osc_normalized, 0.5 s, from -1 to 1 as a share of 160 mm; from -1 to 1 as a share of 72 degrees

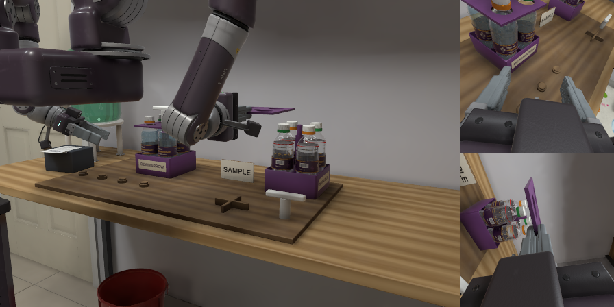R 341 -309 241, 100 0 0, 0 1 100, 4. L 366 182 145, 48 -77 -42, -85 -53 1, 80. Base. Camera -399 -682 315, 86 47 -20, 48 -88 0

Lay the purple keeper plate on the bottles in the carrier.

[0.695, -0.277, -0.055, 0.000, 0.000, 0.000, 0.99, 0.002, -0.001, -0.001, 0.000, 0.000, 0.000, -0.70, 0.000, 0.000, 0.000]
